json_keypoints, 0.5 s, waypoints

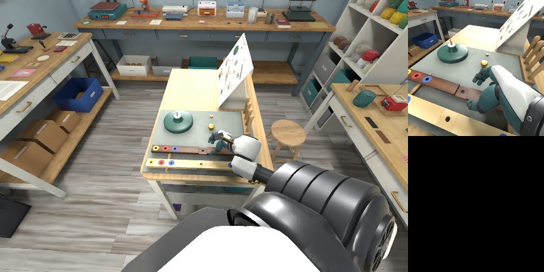R 361 -328 62, 35 42 -84, 77 -64 0, 48, tips 15 16 125, 24 78 125, 6 79 125, -10 40 66, -21 39 59. Base. Head -37 52. Camera 49 -50 668, 50 -37 -78, -60 -80 0
{"arm": {"points": [319.2, -377.5, 162.4, 335.3, -305.8, 61.7, 387.1, -349.3, 61.7], "thumb": [14.8, 15.8, 124.5], "index": [23.8, 78.1, 125.3], "middle": [6.4, 78.7, 124.8], "ring": [-9.9, 40.1, 65.9], "little": [-21.4, 39.0, 59.5]}, "base": [0.0, 0.0, 0.000], "head": [-0.649, 0.900]}

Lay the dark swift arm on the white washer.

{"arm": {"points": [321.7, -377.2, 133.7, 337.2, -305.8, 32.7, 389.2, -349.4, 32.6], "thumb": [15.0, 15.5, 124.5], "index": [23.8, 78.5, 125.4], "middle": [5.5, 78.5, 125.3], "ring": [-9.8, 40.2, 66.2], "little": [-21.1, 39.1, 59.8]}, "base": [0.1, -0.1, 0.000]}
